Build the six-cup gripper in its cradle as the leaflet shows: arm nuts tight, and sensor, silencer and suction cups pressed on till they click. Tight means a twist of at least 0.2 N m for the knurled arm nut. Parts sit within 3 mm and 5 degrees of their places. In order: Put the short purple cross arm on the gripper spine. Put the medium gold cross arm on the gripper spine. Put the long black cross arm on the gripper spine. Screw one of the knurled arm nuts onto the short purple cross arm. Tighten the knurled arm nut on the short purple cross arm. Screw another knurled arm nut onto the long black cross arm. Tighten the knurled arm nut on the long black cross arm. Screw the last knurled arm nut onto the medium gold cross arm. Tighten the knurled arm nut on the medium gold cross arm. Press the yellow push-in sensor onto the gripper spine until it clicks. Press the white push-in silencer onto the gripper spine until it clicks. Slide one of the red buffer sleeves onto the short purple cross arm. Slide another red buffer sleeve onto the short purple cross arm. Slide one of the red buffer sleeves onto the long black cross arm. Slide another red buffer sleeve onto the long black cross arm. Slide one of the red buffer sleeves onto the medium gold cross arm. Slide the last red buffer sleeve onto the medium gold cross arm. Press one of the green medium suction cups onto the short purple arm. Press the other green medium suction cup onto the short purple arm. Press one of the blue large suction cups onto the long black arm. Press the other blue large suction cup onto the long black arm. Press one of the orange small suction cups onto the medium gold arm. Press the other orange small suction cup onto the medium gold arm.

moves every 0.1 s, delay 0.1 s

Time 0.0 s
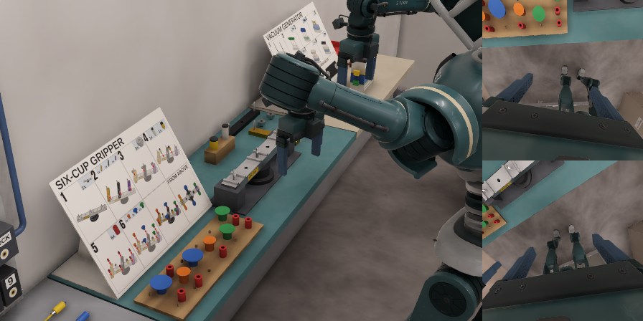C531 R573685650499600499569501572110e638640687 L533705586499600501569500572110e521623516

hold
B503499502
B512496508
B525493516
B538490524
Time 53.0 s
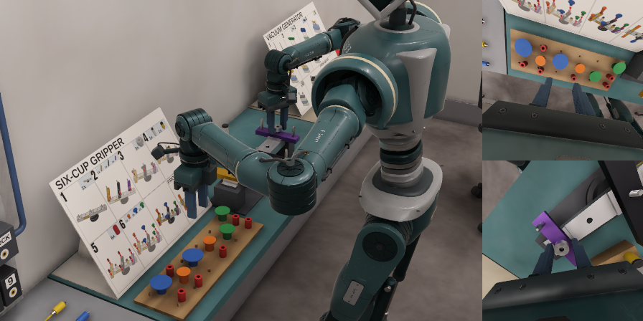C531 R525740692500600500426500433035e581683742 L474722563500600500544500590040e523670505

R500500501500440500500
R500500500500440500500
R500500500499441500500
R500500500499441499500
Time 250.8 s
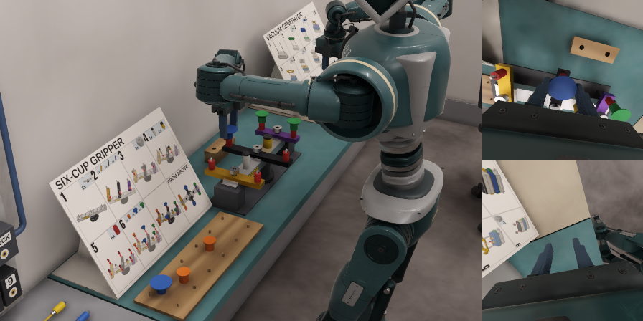C531 R571722749500600500579501439039e646659744 L489731673499600500545500589048e485661600

L501512500
L501514500
L500500500
hold
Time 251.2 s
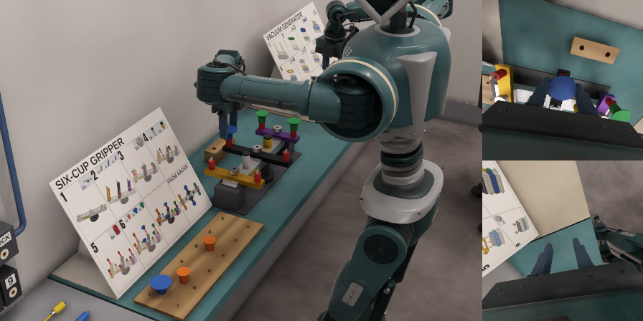C531 R571722749500600501579501439039e645659744 L489731673499600500545500589048e485661600

hold
hold
hold
hold
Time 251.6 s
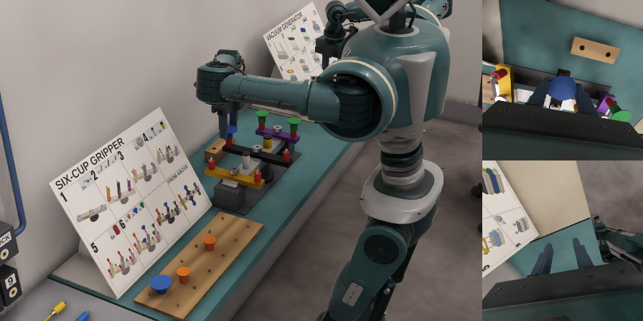C531 R571722749500600500579500439039e646660744 L489731673499600499545501589048e485661601

L501499500
L501498500
hold
hold
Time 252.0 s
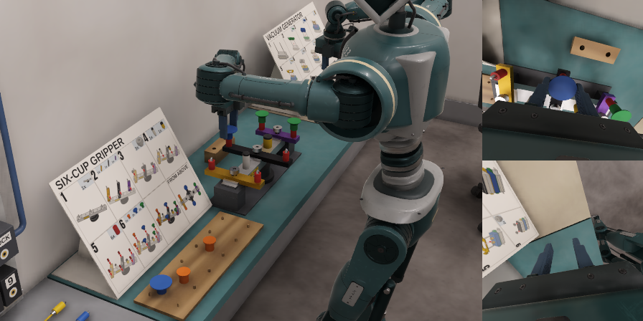C531 R571723749500600500579500439039e646660744 L489731673499600500545501589048e485661601

hold
hold
hold
L500500500500500500500
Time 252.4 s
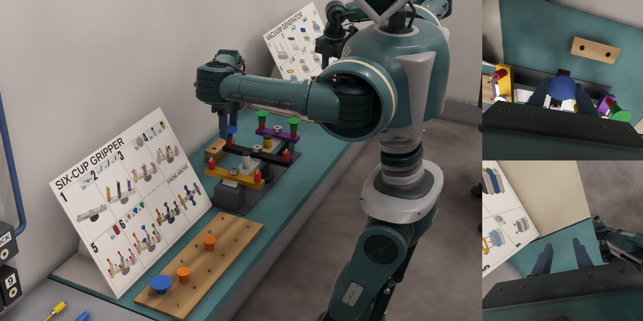C531 R571722749500600500579500439039e646659744 L489731673499600500545501589048e485661601

hold
hold
hold
L500500500500500500512
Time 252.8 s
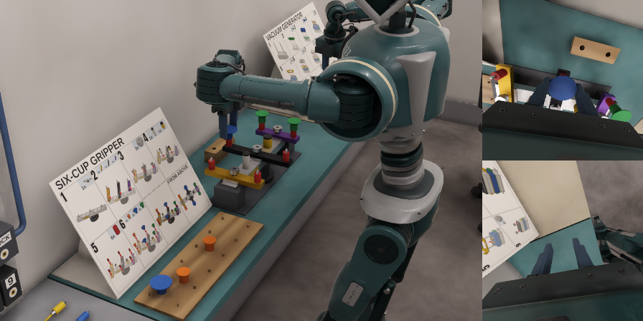C531 R571722749500600500579500439039e646659744 L489731673499600499545501589048e485661601

hold
hold
hold
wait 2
L501490500500500499500
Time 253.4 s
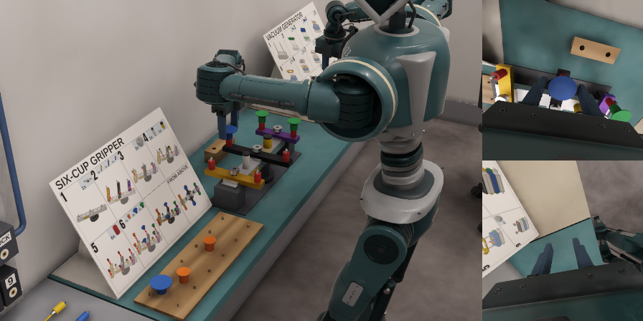C531 R571722749500600500579500439039e646659744 L489731673499600499545501589060e485661601

L500480498
L497475491
L494478480500499500500
L490487462500497500500
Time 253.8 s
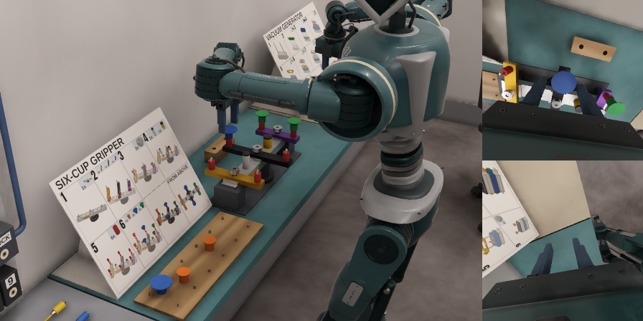C531 R571722749500600500579500439039e646659744 L489726673500600499545501589060e484658599

L485496446500496500500
L482505436500496500500
L482510433500496499500
L482513432500495499500
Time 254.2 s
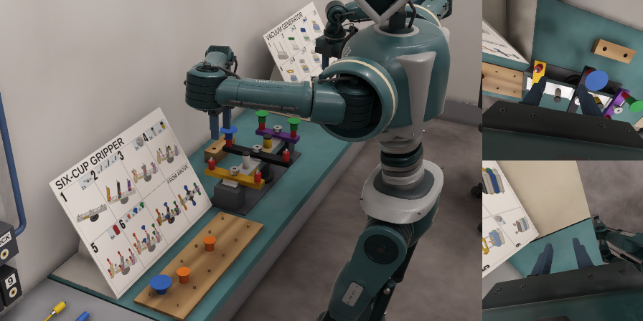C531 R571722749500600500579500439039e646659744 L484722655500600500542500591060e480656578

L482513432500495499500e509504434
L482513432499495500500e514502438
L482513432499494500500e519504441
L482513432499494500500e524506443
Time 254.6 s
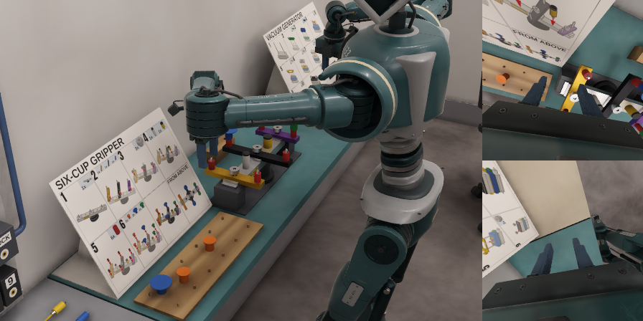C531 R571722749500600500579500439039e646660744 L476728623500600501535499594060e484658550

L482513432499494499500e528506446
L482513432500494500500e532504451
L482513432500494500500e532505456
L482513432499494500500
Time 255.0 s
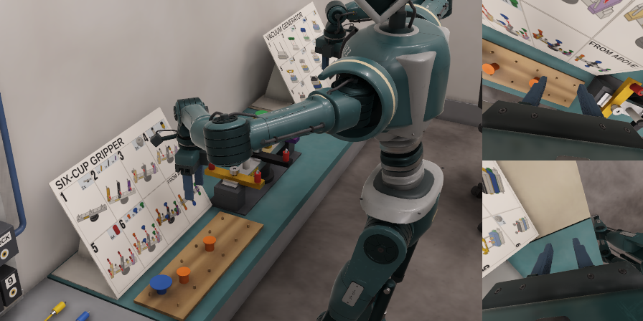C531 R571722749500600500579500439039e646659744 L469733595501600501526499597060e495660527

L482513432499494500500
L482513433500494500500
L482513434500495500500
L483514439499495500500
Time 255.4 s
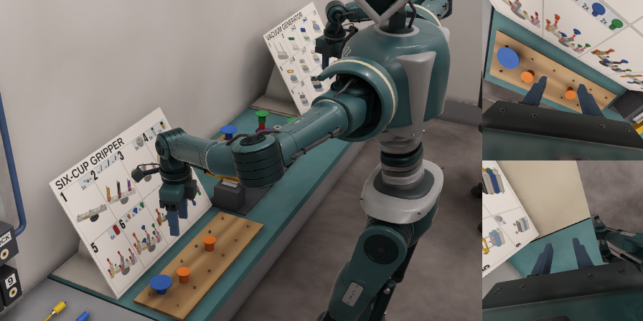C531 R571722749500600500579500439039e646659744 L462738570501600501519499598060e509662513

L485515446499495500500
L488516457500496500500
L491516467500497500500
L495515480
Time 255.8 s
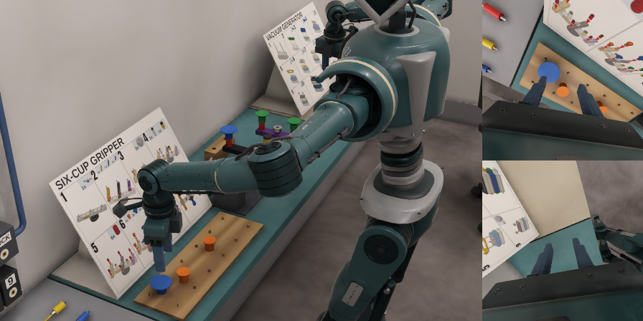C531 R571722749500600500579500439039e646659744 L455745543501600501511499599060e516663508

L498513490499499500500
L499508497
hold
hold
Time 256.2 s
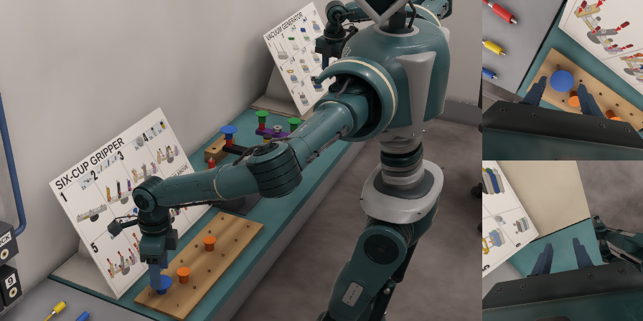C531 R571722749500600500579500439039e646659744 L454750538501600500510500600060e515663509

hold
hold
L500504500500499501500
L500508499
L501512499
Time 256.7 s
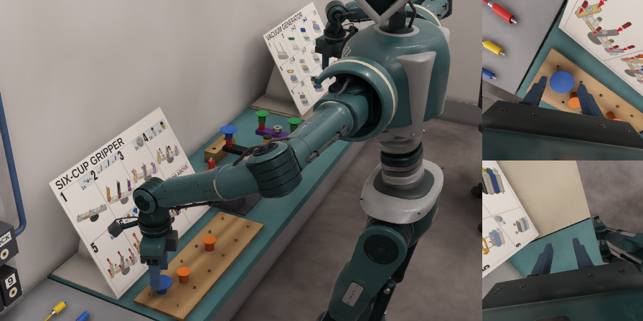C531 R571722749500600500579500439039e646659744 L454751537500600500509500600060e515663509

L500512500
L500511500
L500508500
hold
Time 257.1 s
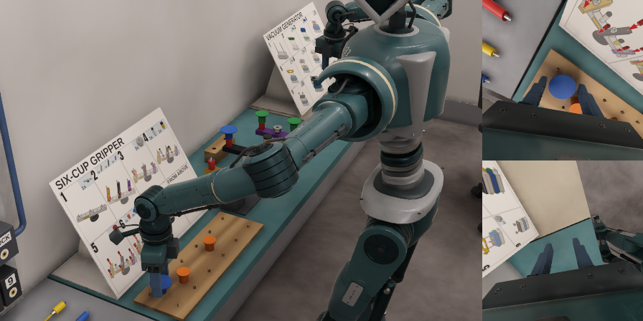C531 R571722749500600500579500439039e646659744 L454756537500600500509500600060e513664510

L500501500
L500500500500500501480
hold
hold
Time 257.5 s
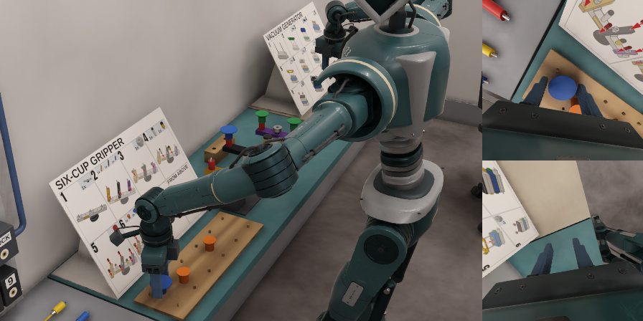C531 R571722749500600500579500439039e646659744 L454756537500600500509500600057e513664510

hold
hold
hold
hold
L500491500
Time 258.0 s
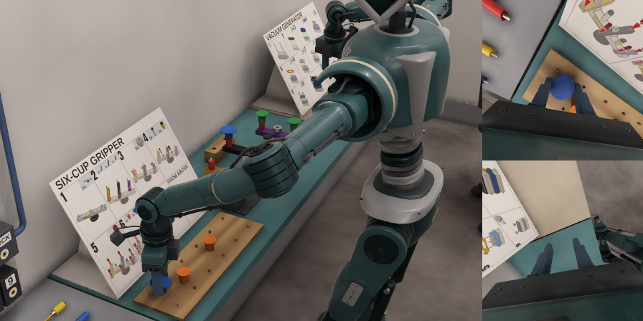C531 R571722749500600500579500439039e646659744 L454756537499600500509500600041e513664510

L501482501
L505473509
L511470519500499500500
L522472534
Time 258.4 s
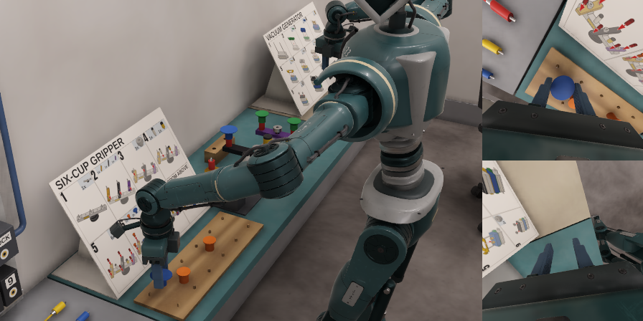C531 R571722749500600500579500439039e646659744 L455750539499600500509500600041e516663508

L531476546500499500500
L536480554500498500500
L537484557
L538486558500498499500
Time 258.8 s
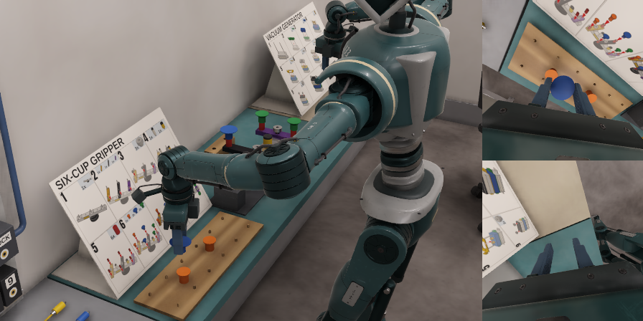C531 R571722749500600500579500439039e646659744 L466739556499600500506500600041e518662507

Re500501500 L538487558e477498516
L538487558501498499500e470496522
L538486558501498500500e465495529
L538487558500498500500e462494538
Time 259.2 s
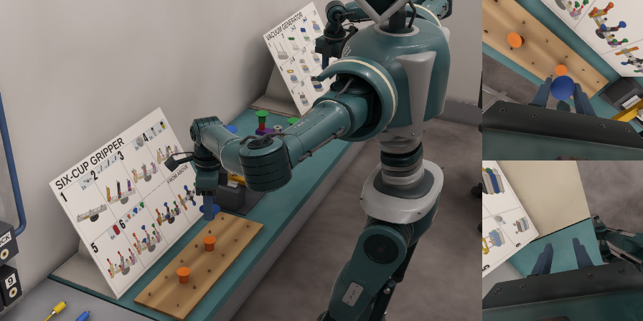C531 R571722749500600500579501439039e646660744 L482734581499600500504500600041e509662513

L538487557500498500500e459494546
L538487557501498499500e460492555
L538486558501498499500
L537486558501497499500
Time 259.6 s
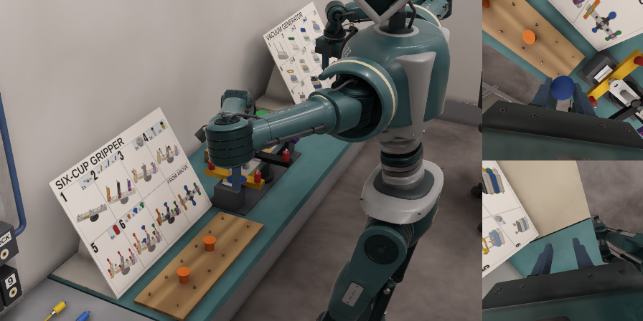C531 R571722749500600500579500439039e646660744 L498728605499600500501500600041e492659531

L538487558
L537487558500498500500e482493579
L537489557500498500500e491492580
L535492554501498500500e499494573
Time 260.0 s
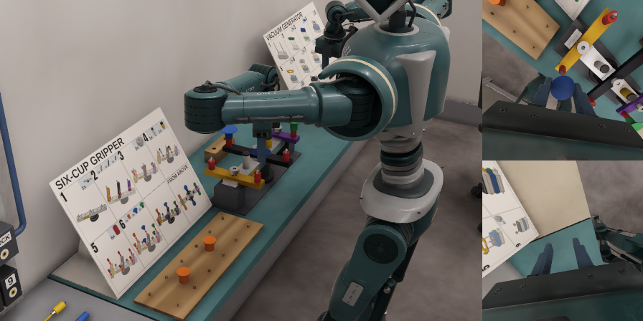C531 R571722749500600500579500439039e645660745 L511723626500600500499500600041e481656563

L531497548
L524506538501499499500
L517514528501498499500
L509516516
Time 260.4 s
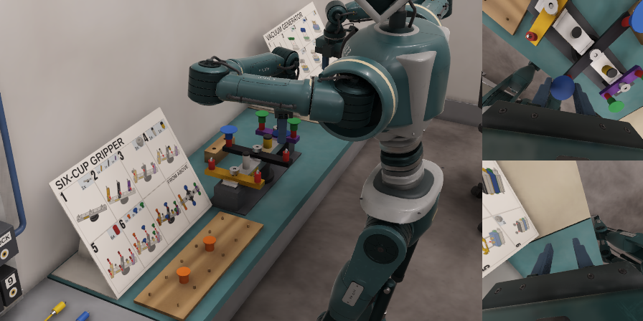C531 R571722749500600500579500439039e646660744 L525721647499600500497500600041e482656590

L504514507
L501508502
L500503500500500500497
hold
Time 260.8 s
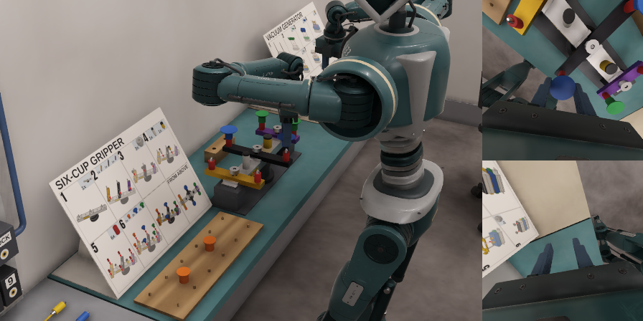C531 R571722749500600500579500439039e646660744 L529727653500600500495500600043e483659595

hold
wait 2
L500500500500500500490
L501501500
L501503500
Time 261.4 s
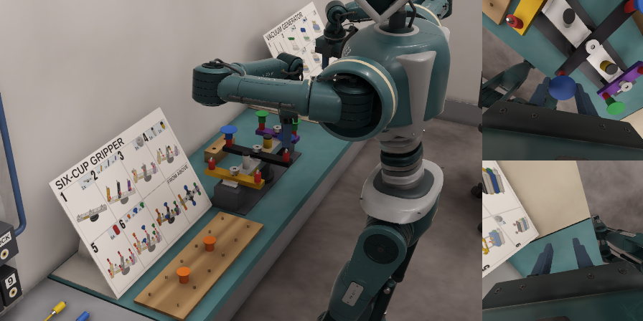C531 R571722749500600500579500439039e646660744 L529727653500600500495500600047e483659595

L501505500
L500506500
L500506500
L501506500
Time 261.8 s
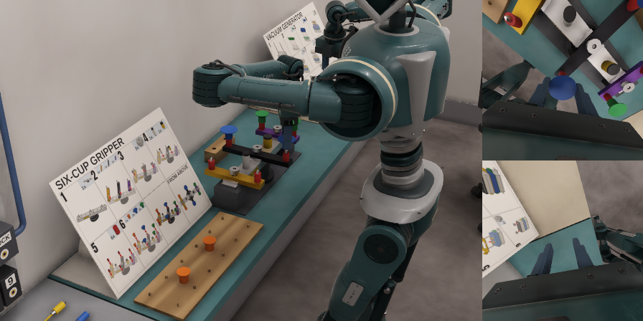C531 R571722749500600500579500439039e646660744 L529729653500600500495500600048e483660595

L501505500
L500504500
L500504500
L500504500
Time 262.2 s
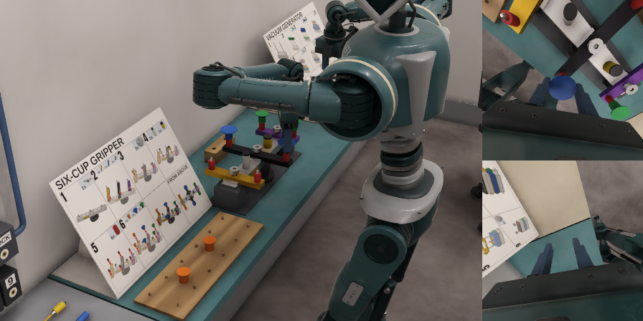C531 R571722749500600500579500439039e646660744 L529731653500600500495500600048e483662596

L500505500
L500507500
L500509500
L500500501
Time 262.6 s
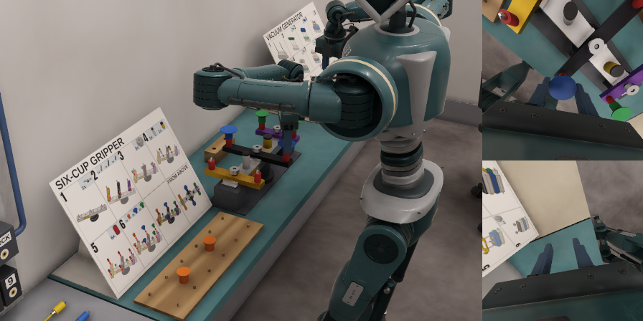C531 R571722749500600500579501439039e646659744 L529731653500600500495500600048e483662596

hold
hold
L500499501
hold
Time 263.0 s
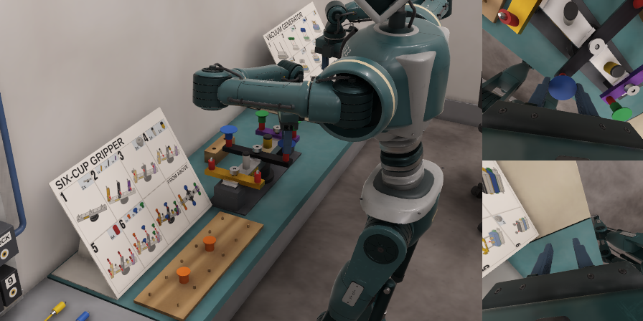C531 R571722749500600500579500439039e646660744 L529732653500600500495500600048e483662596

hold
hold
L500498501
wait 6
L500500500
hold
hold
hold
L500500500500500500512
hold
hold
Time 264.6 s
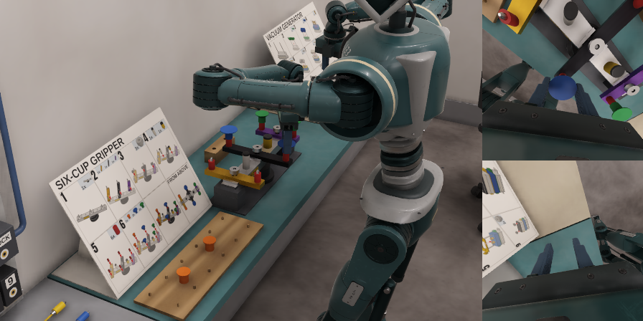C531 R571722749500600500579500439039e646660744 L529732653500600500495500600050e483662596

hold
hold
hold
L500490500
L499479499
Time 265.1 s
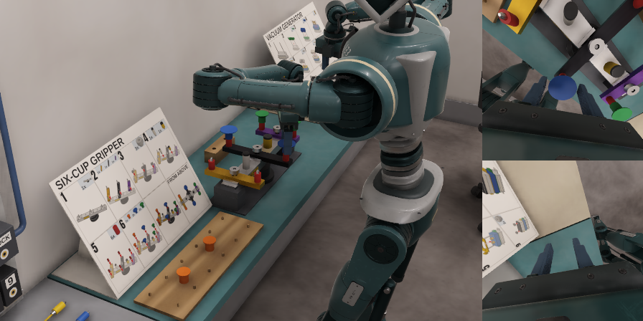C531 R571722749500600500579500439039e646660744 L529731653500600500495500600060e483662596

L494475493500502500500
L488478483500503500496
L477487467500505500500
L468497453500507500500
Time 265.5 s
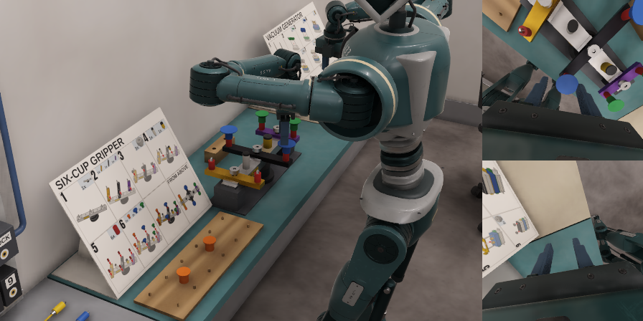C531 R571723749500600500579500439039e646660744 L526722648500600501498499600056e482657590

L463506444500509499500
L462510441500510499496
L461512441499511500500e515504420
L461513441499512501497e523503422
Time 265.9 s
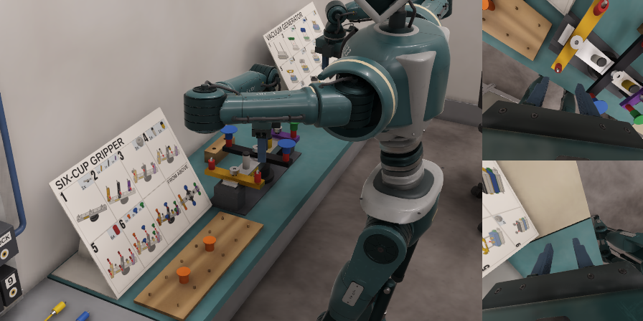C531 R571722749500600500579500439039e646660744 L510724625501600501511499599052e481658560

Re500499500 L460513441499512500500
L460514440499512500500
L460516441499512500500
L461517443500511501496
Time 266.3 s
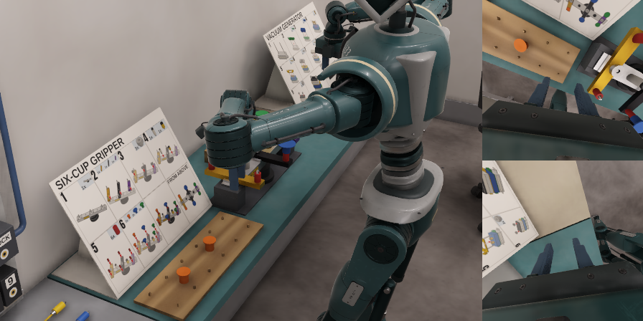C531 R571723749500600500579500439039e646660744 L494730600501600501528499596049e494660529

L466524449500510500500
L472529457499510500497
L480532471499509500500
L487531482500507501500
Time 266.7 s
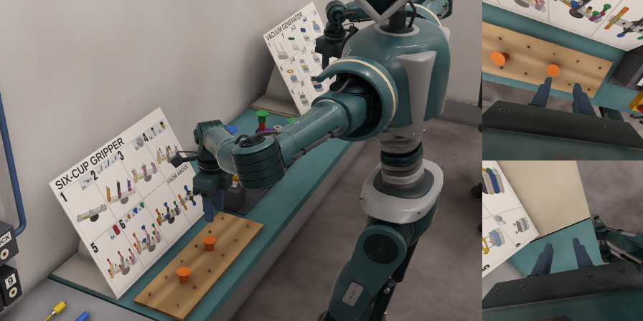C531 R571722749500600500579501439039e646660744 L482738582501600501541499591042e508663514

L494525492500504501500
L498517497
L500509500
L500503500
